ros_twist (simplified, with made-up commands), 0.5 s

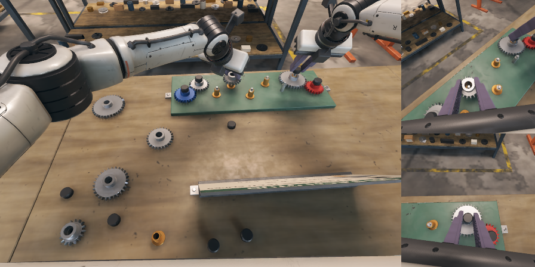R 714 -344 896, 49 -6 -87, -12 -99 -1, 25. L 690 -118 893, 54 -35 -76, -54 -84 0, 32. Base. Camera 144 -1 1301, 59 -1 -81, -1 -100 0

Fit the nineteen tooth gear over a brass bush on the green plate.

right_twist: {linear: {x: -0.001, y: 0.000, z: -0.019}, angular: {x: -0.02, y: -0.02, z: 0.00}}
right_gripper: {position: 0.040}
left_twist: {linear: {x: 0.000, y: -0.001, z: -0.048}, angular: {x: 0.00, y: 0.00, z: 0.00}}
left_gripper: {position: 0.047}
cmd_vel: {linear: {x: 0.000, y: 0.000}, angular: {z: 0.000}}
